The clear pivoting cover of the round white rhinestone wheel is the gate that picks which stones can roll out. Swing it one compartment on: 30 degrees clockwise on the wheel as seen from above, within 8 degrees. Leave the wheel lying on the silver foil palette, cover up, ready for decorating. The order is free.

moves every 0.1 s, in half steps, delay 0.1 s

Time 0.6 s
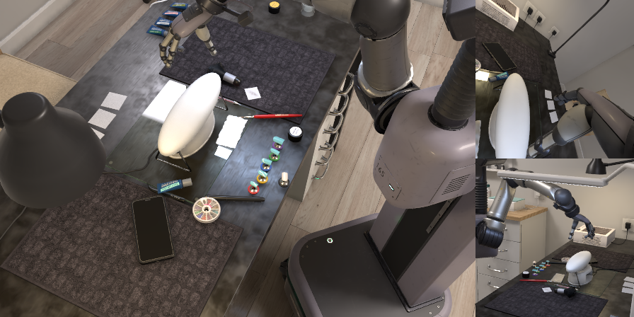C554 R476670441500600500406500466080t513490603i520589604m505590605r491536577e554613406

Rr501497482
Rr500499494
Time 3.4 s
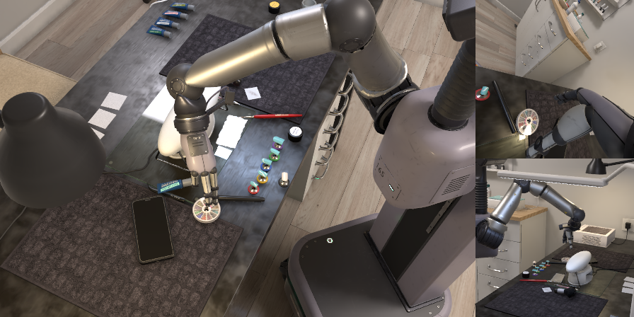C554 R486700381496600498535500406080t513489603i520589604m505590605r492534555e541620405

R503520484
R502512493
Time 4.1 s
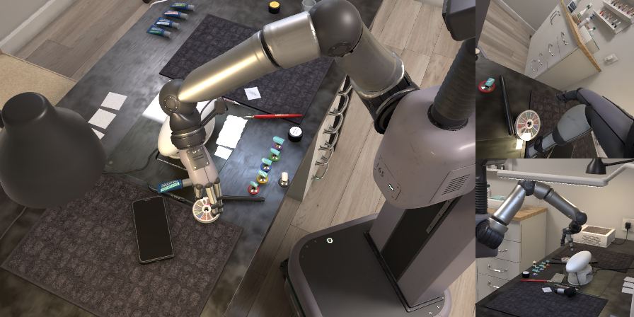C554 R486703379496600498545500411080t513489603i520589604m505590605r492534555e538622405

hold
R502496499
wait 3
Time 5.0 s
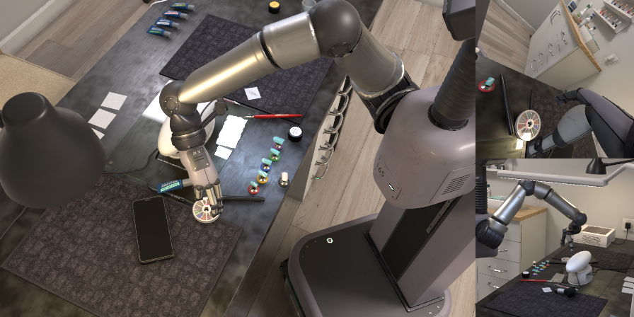C554 R486708379496600498545500411077t513494604i520582605m505585605r492534555e536623405

R500584500t500505501m500499500e464532494
R502564499t500512502i500495501m500495501r500500498e472528493
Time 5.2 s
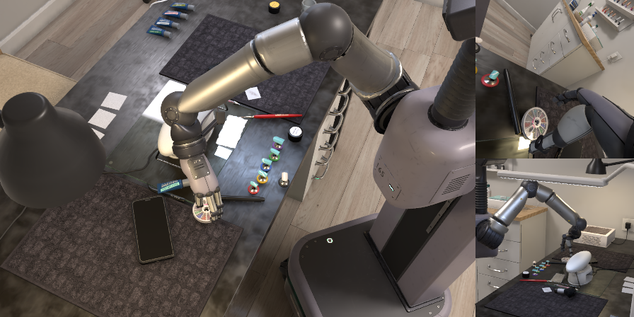C554 R486715379496600498545500411073t513497605i520582605m505584605r492534555e533626405

R502544499t500503500i500498500m500498500r500500499e483520494
Rt500508501i500496501m500495500r500500499
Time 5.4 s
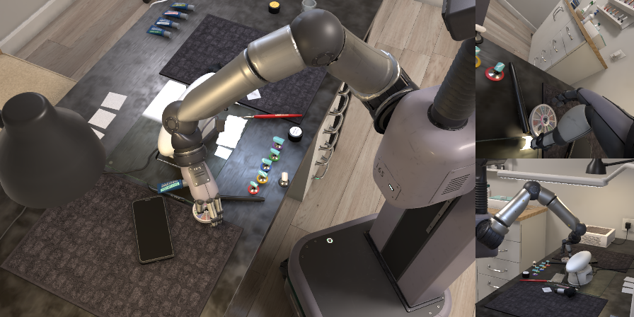C554 R486718379496600498545500411065t513502605i520579606m505581606r492534554e531628404

Rt500495499i500503500m500500499r500500501
Rm500501500
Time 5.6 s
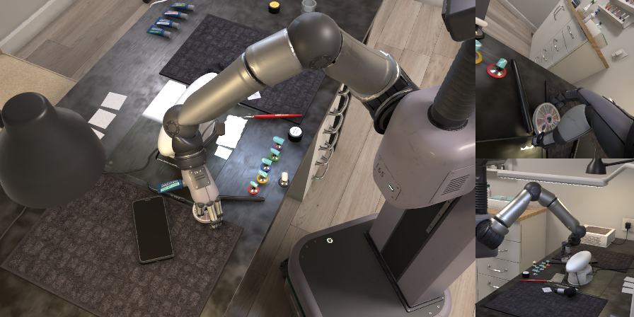C554 R486719379496600498545500411064t513503606i520579606m505580605r492534554e531628404

Rt500494499
Ri500501499
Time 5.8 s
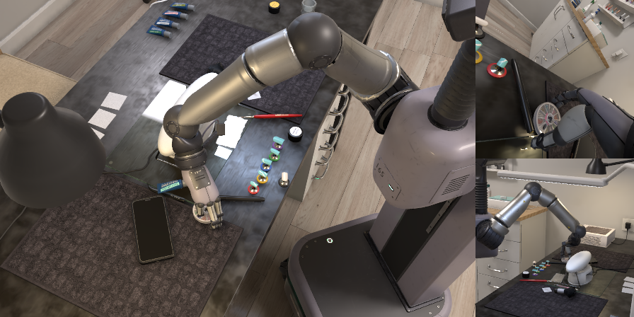C554 R486719379496600498545500411071t513498605i520582606m505582605r492534555e531628404

hold
Rt500504500i500497500m500495500
Ri500495500
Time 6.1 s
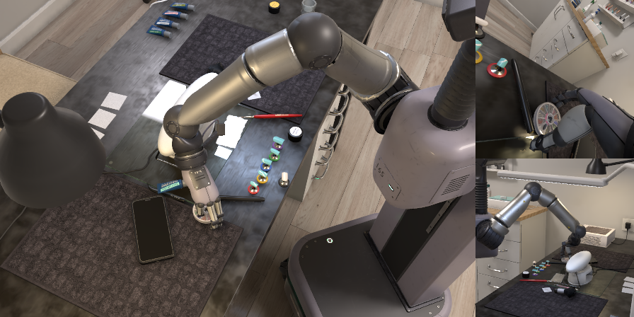C554 R486719379496600498545500411070t513498605i520581605m505581605r492534555e531628404

Rt500504500i500495500m500495500
Rt500504500i500496500m500495500
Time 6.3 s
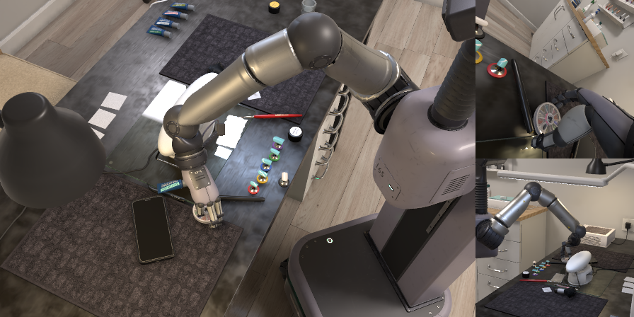C554 R486719379496600498545500411063t513502605i520577605m505577605r492534555e531628404

Ri500495500m500495500
Rt500504500i500495500m500495500
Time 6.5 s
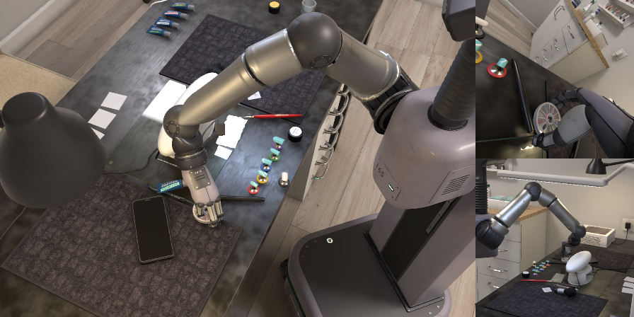C554 R486719379496600498545500411058t513504605i520575605m505574605r492534555e531628404

Ri500495500m500495500
Rt500499500i500495500m500500499
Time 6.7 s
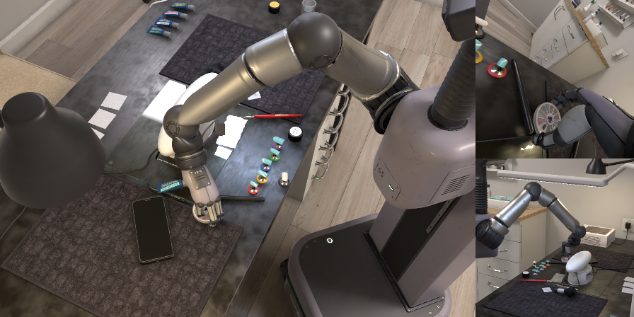C554 R486719379496600498545500411054t513504605i520571605m505572606r492534555e531628404

Ri500495500m500501500
Rt500502500i500499500m500498500
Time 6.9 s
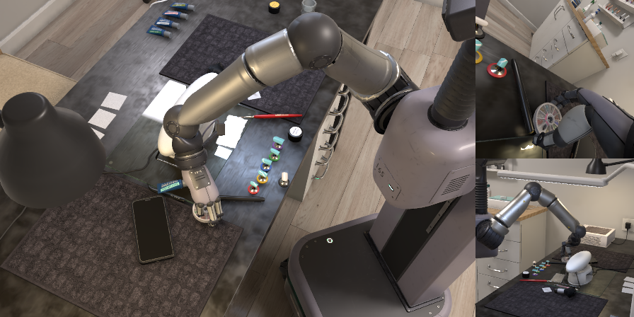C554 R486719379496600498545500411055t513503605i520569605m505572605r492534555e531628404

Rt500509500i500499500m500495500r500500499
Rt500514500i500498500m500493499r500500497
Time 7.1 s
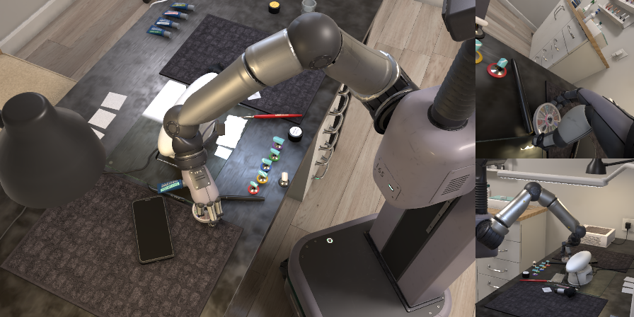C554 R486719379496600498545500411053t513505605i520570605m505571605r492534555e531628404

Ri500496500
Ri499494500m500494499
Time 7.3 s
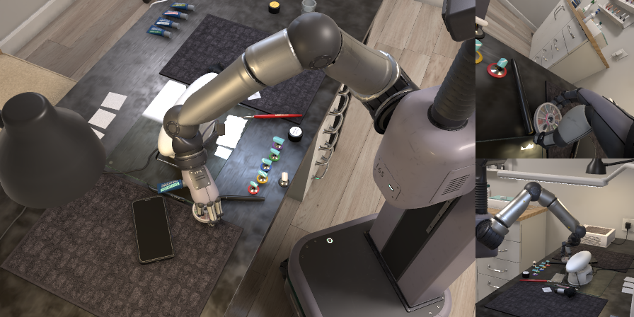C554 R486719379496600498545500411052t513506605i520570605m505571605r492534553e531628404

Rt501511499m500493499r500500498
Rr500500498
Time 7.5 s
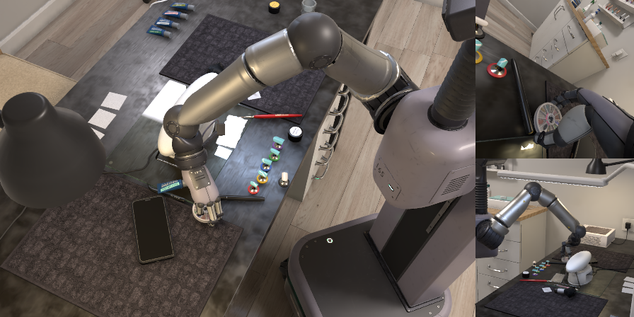C554 R486719379496600498545500411051t513506605i520570606m505571605r492534552e531628404

Rr500500498
hold
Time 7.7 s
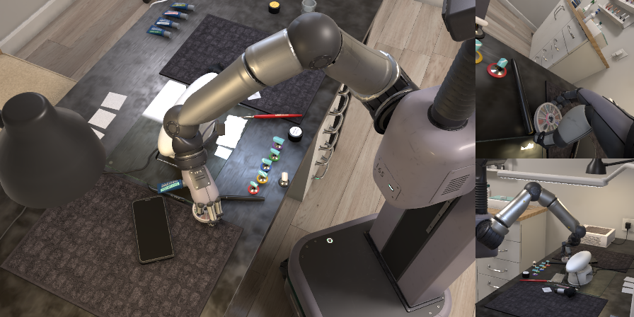C554 R486719379496600498545500411051t513506604i520569606m505570605r492534550e531628404

R502496499498502501500m500494499r500501498
R503486501498514501500
R505470507498528501500
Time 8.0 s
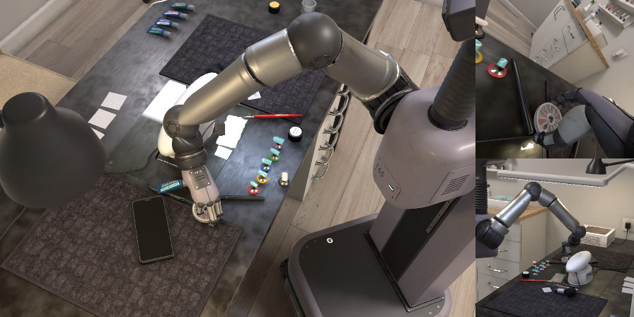C554 R486719379495600497544500410051t513506604i520569606m505570605r492535549e531628405

R512454526500538500500t500511500r500501498
R521442546500544500500
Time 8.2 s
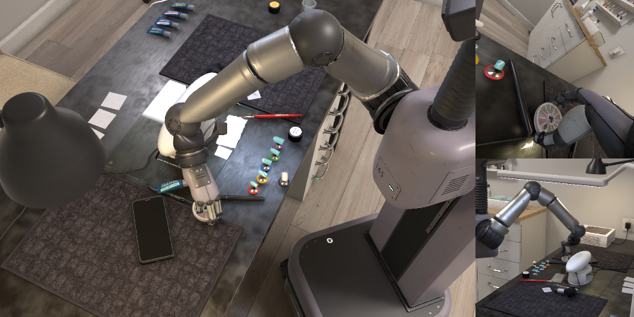C554 R486716380495600498535500406051t513506604i520569606m505570605r492535548e534625406

R529446568500546500500e563446526
R532456582500546500500e562450529
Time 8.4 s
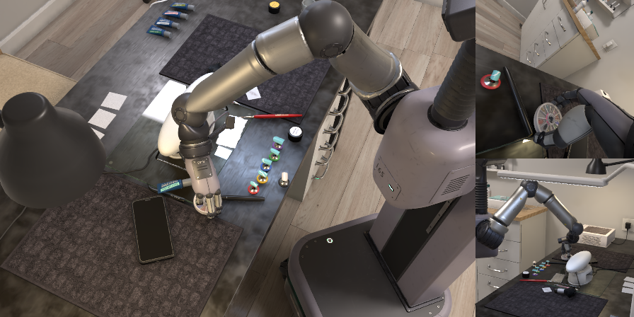C554 R488712383495600498526500403051t513506605i520569606m505570605r491535547e539620408

R535472589500546500500e553458529
R534484594500546500500e547466534
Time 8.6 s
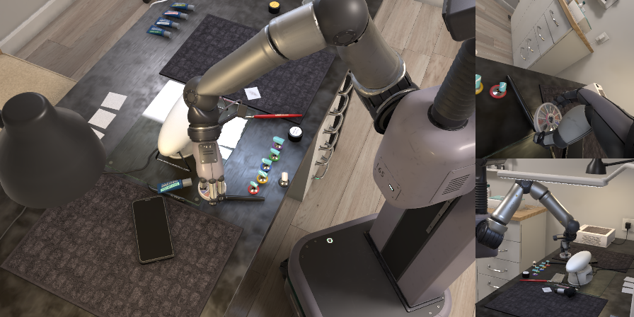C554 R490709390494600499513500401051t513506605i520569606m505570605r492536547e544617410

R535492596500546500500
R533500596502546499500
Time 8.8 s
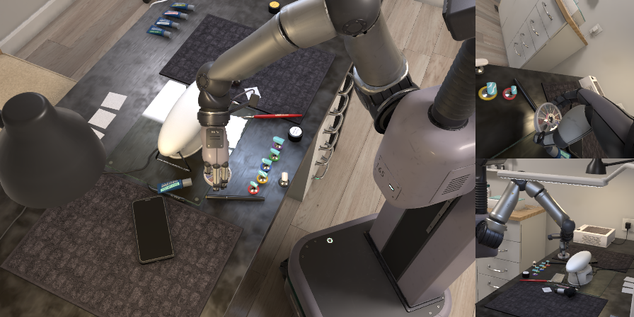C554 R493708398494600499501499400051t513506605i520569606m505570605r492536547e547614413

R531506597502546499500
R527512597501546497500e516488532
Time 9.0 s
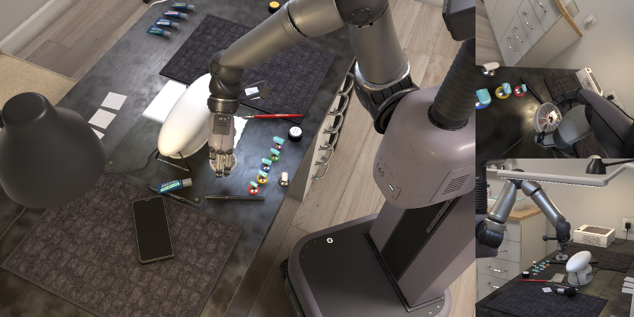C554 R496708405494600500488499401051t513506605i520569606m505570605r492536547e550612417

R524520595499546498500e502496516
R520526595499544498500e485506495
